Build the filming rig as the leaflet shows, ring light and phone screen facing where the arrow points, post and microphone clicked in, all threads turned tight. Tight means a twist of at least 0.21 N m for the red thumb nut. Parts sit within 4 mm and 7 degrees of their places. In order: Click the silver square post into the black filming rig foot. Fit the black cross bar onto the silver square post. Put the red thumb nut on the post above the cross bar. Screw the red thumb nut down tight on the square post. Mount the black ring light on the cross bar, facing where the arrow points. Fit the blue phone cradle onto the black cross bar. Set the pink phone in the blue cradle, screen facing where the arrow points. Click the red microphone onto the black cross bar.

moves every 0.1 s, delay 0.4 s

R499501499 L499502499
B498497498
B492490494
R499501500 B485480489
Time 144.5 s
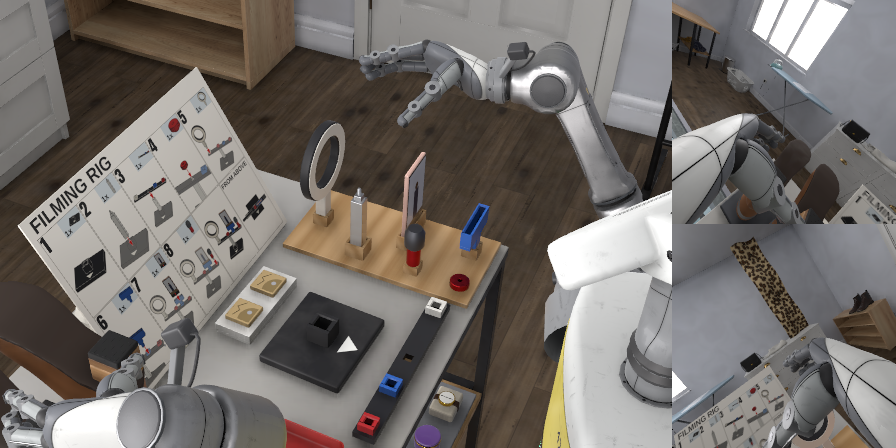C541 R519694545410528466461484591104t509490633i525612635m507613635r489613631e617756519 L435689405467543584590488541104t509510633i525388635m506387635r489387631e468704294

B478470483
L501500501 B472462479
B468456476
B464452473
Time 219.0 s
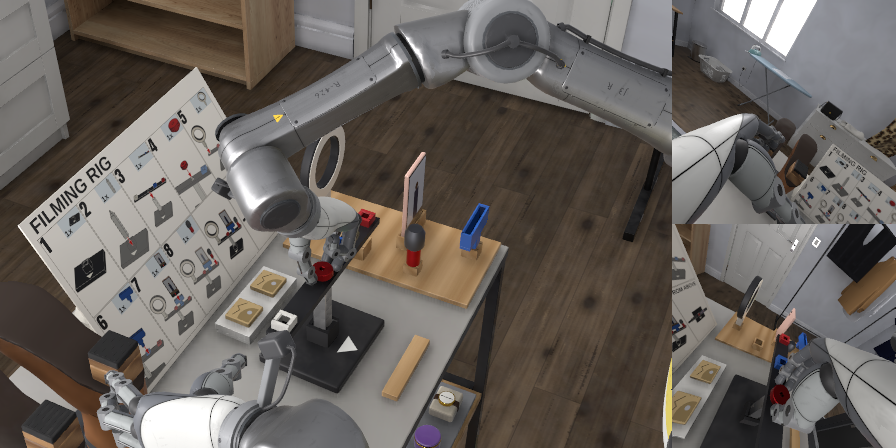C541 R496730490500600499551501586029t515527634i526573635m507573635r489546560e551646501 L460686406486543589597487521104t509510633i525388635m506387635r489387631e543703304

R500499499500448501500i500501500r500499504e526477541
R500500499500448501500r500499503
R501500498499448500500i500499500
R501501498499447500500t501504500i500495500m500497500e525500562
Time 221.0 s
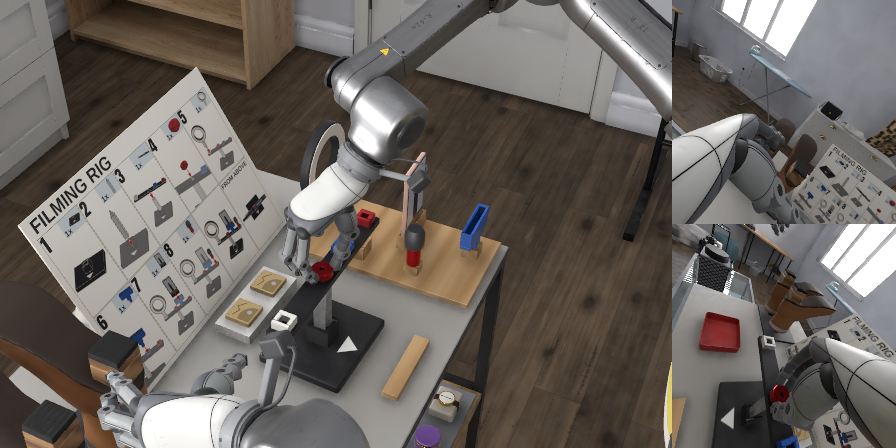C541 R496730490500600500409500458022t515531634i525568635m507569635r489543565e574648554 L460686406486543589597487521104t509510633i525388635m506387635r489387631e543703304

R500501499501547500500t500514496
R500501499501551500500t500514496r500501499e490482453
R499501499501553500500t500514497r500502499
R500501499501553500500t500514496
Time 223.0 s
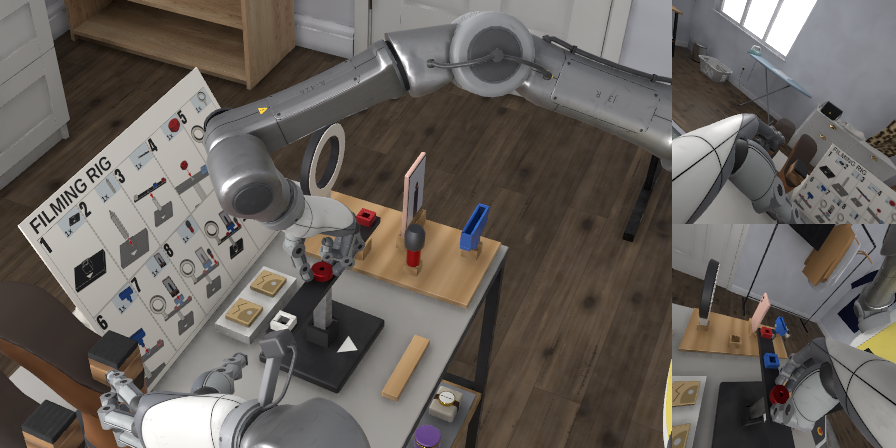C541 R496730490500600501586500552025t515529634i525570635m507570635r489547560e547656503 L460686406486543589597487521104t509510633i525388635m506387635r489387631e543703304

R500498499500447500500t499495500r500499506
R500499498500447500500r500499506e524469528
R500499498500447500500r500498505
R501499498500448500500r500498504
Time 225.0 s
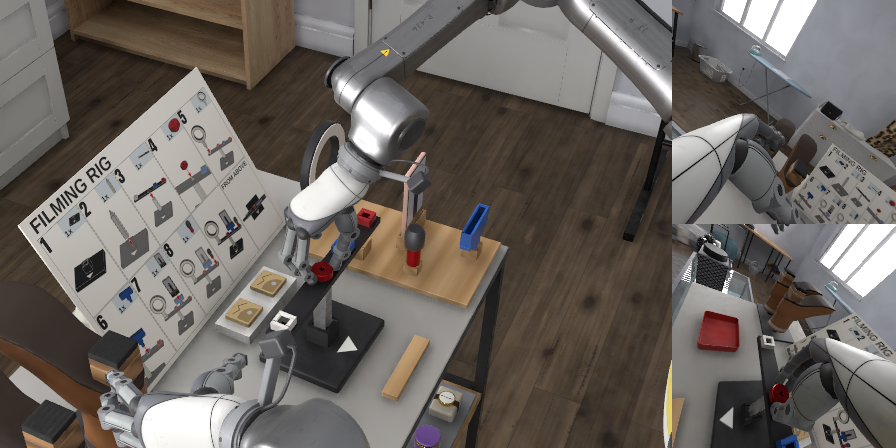C541 R496730490500600500410500457023t515531634i525570635m507569634r489543569e574651556 L460686406486543589597487521104t509510633i525388635m506387635r489387631e543703304

R501500497500516500500t502527490i499488496m499489495r500501497
R501500496500527500500t502527490r500501497e505468478
R500500497500538500500t503528490i498487496m500487495r500501497
R500500497501545500500t503528489
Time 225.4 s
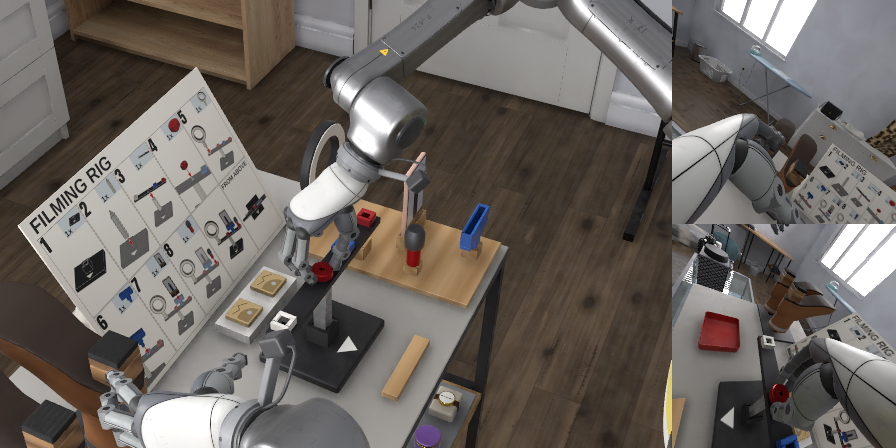C541 R496730490500600500408500460022t515531634i525570635m507568634r489543565e574650555 L460686406486543589597487521104t509510633i525388635m506387635r489387631e543703304

R500500497501550500500t503529489r500501498
R499500499501553500500t502528490m499485494e488484454
R500500500501555500500t502527490i498491497m499483493r499502499
R500500501502555500500t502528490
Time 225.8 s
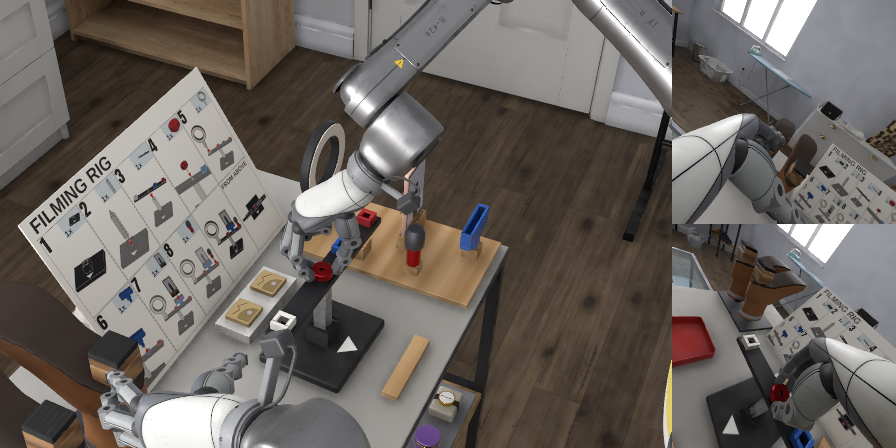C541 R496730490501600499401501510020t516532634i526567634m507569635r489545562e571635538 L461686405486543589597487522104t509510633i525388635m506387635r489387631e543703304

R500501501502554499500t502527490e483508467
R501501501502551499500t501518494i498494498m499488495
R504501501501541499500t500502499i500501500m499496499r500499500
R505500500500529500500t500498500i501502500m499499499
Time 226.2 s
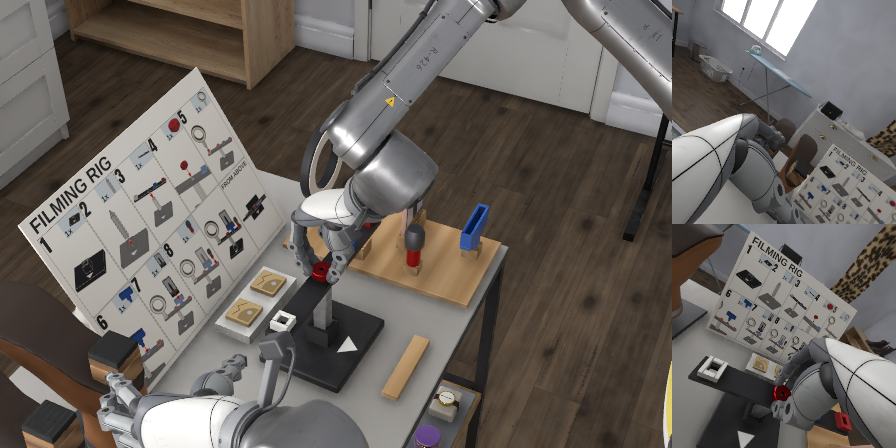C541 R495730489500600498438501579020t516532634i526566634m507571635r489547560e563632516 L460686405486543589597487522104t509510633i525388635m506387635r489387631e543703304

R503501499501515500500t500499500m499500500
R501501498t500499500i499500500m500501500
Ri499500500m500502500
Rt500497500i499502500m500504500
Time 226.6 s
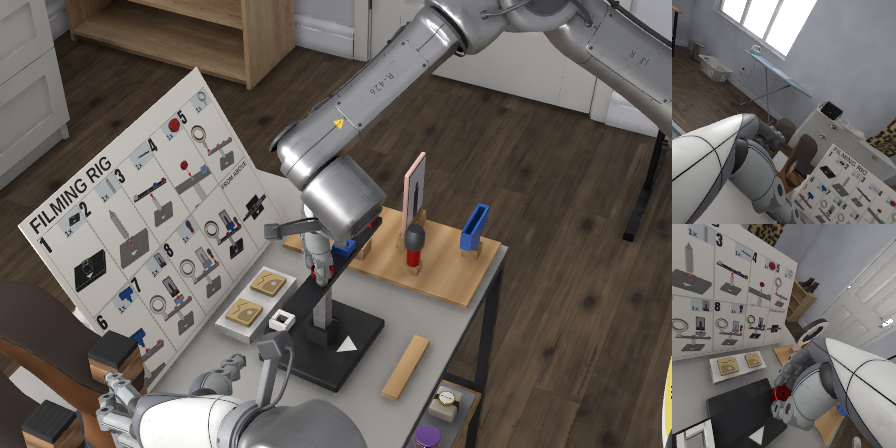C541 R496730490499600499495501600023t515531634i527568635m507571635r488546560e557637505 L460686406486543589597487521104t509510633i525388635m506387635r489387631e543703304

Rt499492500i499507500m500507500r501499504
Ri499510500m500507500r501499506
Rm500504500r500500507
Rt500499500i499502500m500499500r500499506
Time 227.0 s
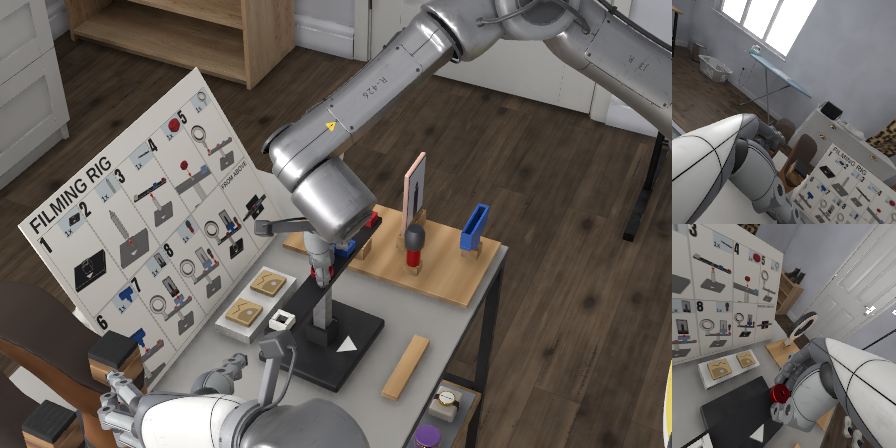C541 R496730490500600500499500600027t515530634i527571635m507573635r488546560e556638504 L460686406486543589597487521104t509510633i525388635m506387635r489387631e543703304

Rt500499500i500500501m500500501r500499505
Rm500501500
Rm500501500
hold
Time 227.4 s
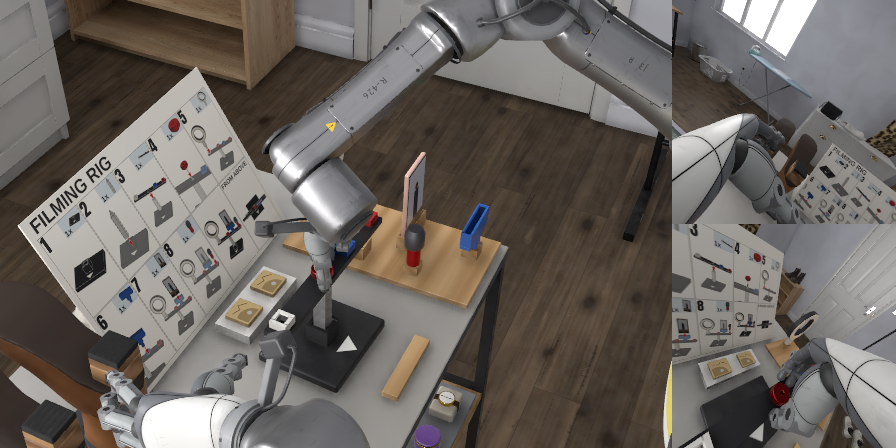C541 R496730490500600500499500600041t514523634i526580635m507579635r489545568e556638504 L460686406486543589597487521104t509510633i525388635m506387635r489387631e543703304

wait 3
R500500500
R499499500
hold
hold
R501491499
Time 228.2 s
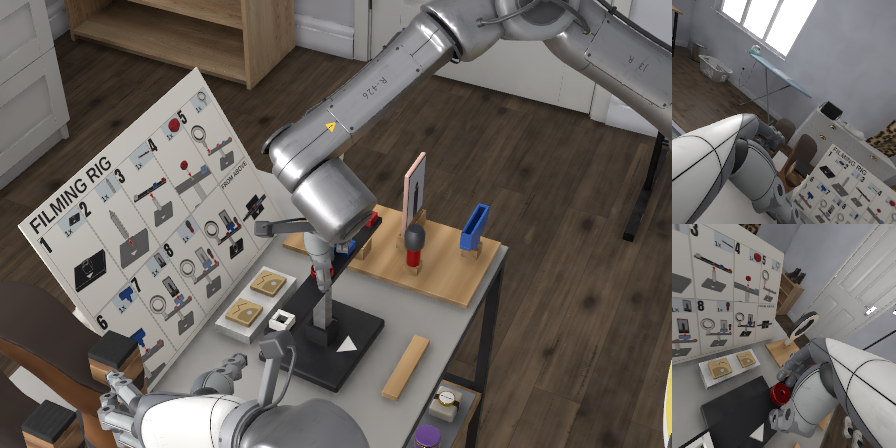C541 R496730490500600500499500600042t514522634i526580636m507580635r489544571e556638504 L460686406486543589597487521104t509510633i525388635m506387635r489387631e543703304

R501480502499498501500t500501501i500496500m500498500
R502476511498494503500t501504501i500494500m500495500
R503477521497490505500m500495500
R503478530496488507500t500502500m500499500e533477548
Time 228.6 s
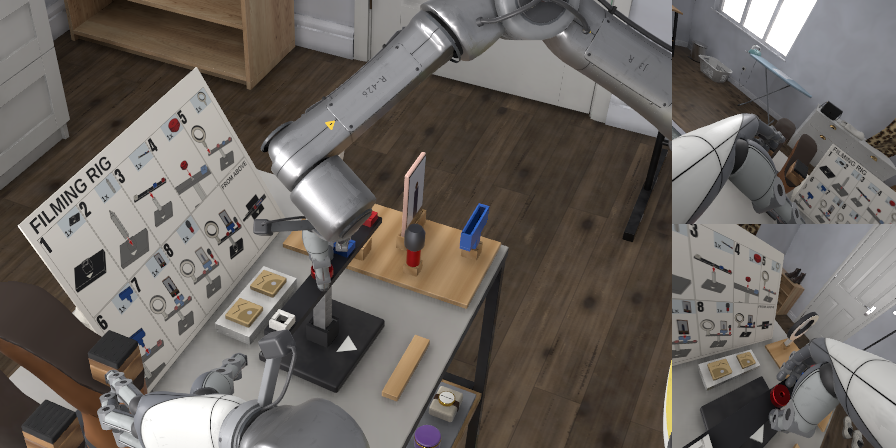C541 R496729490500600500499500600042t514522634i526580636m507580635r489544571e557637504 L460686406486543589597487521104t509510633i525388635m506387635r489387631e543703304

R503481535495486507500t501507499i499496499m500497499e537481554
R504484536495485508500t500502500i500500499m500499500
R504486536495485508500t500501500
R503488535495485508500i500502500
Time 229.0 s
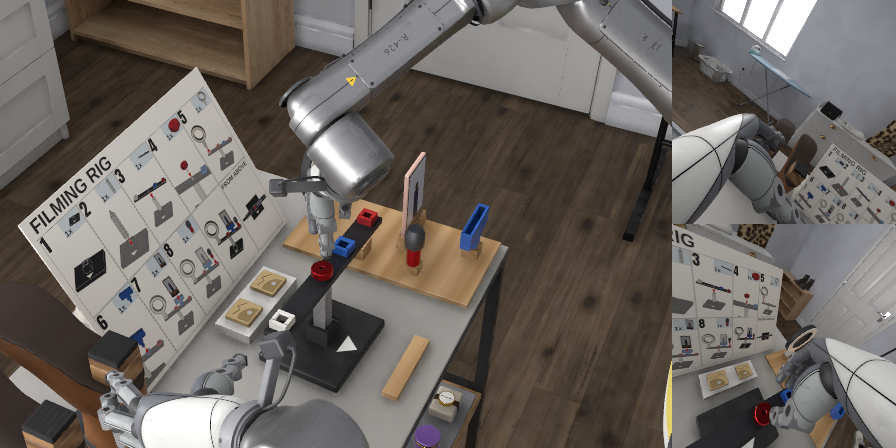C541 R496718499493600495485504599033t514526635i526574636m507575635r489544571e566628516 L460686406486543589597487521104t509510633i525388635m506387635r489387631e543703304

R503490535495485508500
R503491535495485508500
R503491535495486508500e544516554
R503492534495486508500
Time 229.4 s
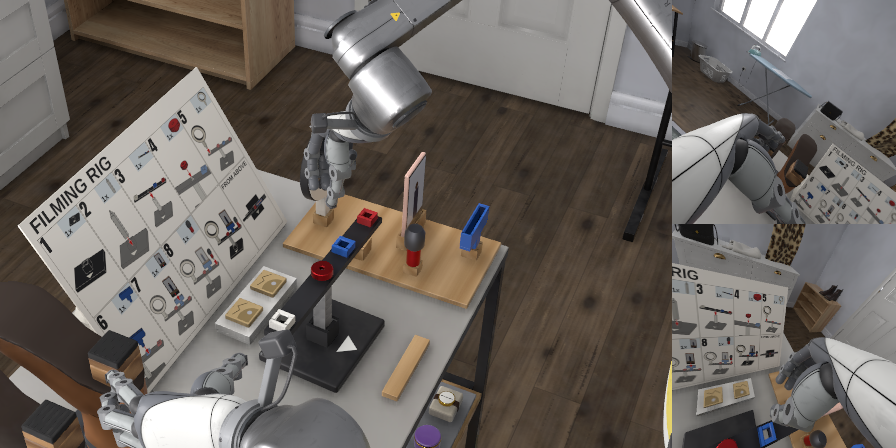C541 R497712513484598485465508593030t515528634i526573635m507574635r489544571e578625532 L461686406486543589597487521104t509510633i525388635m506387635r489387631e543703304

R503493534495485508500
R502495536495485508500
R502496537494485509500
R502497537494486508500
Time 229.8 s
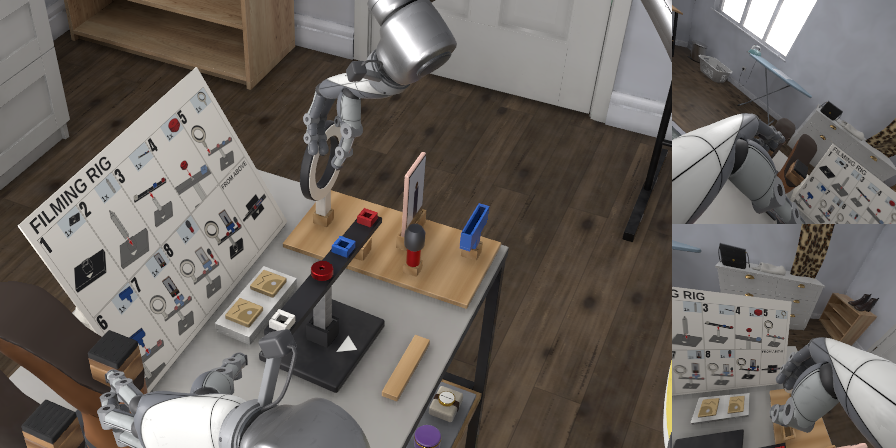C541 R498707530477593472441509580030t515528634i525574635m507574635r489544571e598630557 L460686406486543589597487521104t509510633i525388635m506387635r489387631e543703304

R502498536495487508500
R502500533496488507500
R501502529496490506500
R500505524496492505500
